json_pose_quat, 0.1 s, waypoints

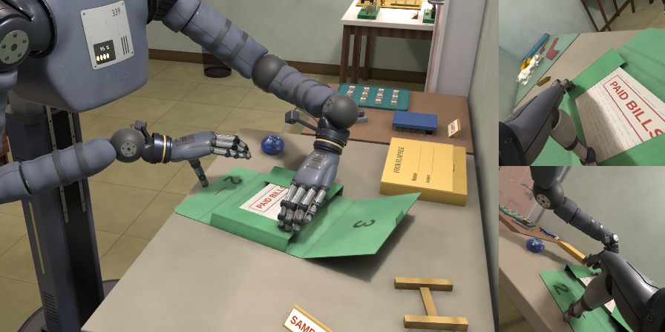R 308 118 810, 44 47 -76, 60 48 64, 96, tips 16 -13 123, 21 106 124, 4 106 125, -13 107 122, -28 104 103. L 524 77 773, 1 -5 -100, 5 100 -5, 96, tips 15 38 104, 21 -130 107, 4 -131 108, -13 -131 104, -31 -125 83. Base. Camera 925 -851 1392, -44 78 -45, 87 50 0
{"right": {"position": [0.308, 0.118, 0.810], "rotation": [0.107, 0.394, 0.852, 0.326], "gripper": 0.096, "thumb": [0.016, -0.013, 0.123], "index": [0.021, 0.106, 0.124], "middle": [0.004, 0.106, 0.125], "ring": [-0.013, 0.107, 0.122], "little": [-0.028, 0.104, 0.103]}, "left": {"position": [0.524, 0.077, 0.773], "rotation": [0.004, 0.026, 0.999, -0.026], "gripper": 0.096, "thumb": [0.015, 0.038, 0.104], "index": [0.021, -0.130, 0.107], "middle": [0.004, -0.131, 0.108], "ring": [-0.013, -0.131, 0.104], "little": [-0.031, -0.125, 0.083]}, "base": [0.000, 0.000, 0.000]}

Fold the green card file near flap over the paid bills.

{"right": {"position": [0.315, 0.118, 0.810], "rotation": [0.107, 0.395, 0.852, 0.326], "thumb": [0.014, -0.011, 0.123], "middle": [0.004, 0.106, 0.126], "little": [-0.028, 0.105, 0.102]}, "left": {"position": [0.523, 0.078, 0.762], "rotation": [-0.002, 0.026, 0.999, -0.020], "thumb": [0.013, 0.045, 0.096], "index": [0.021, -0.129, 0.107], "middle": [0.003, -0.125, 0.112], "ring": [-0.013, -0.131, 0.105]}, "base": [0.000, 0.000, -0.001]}
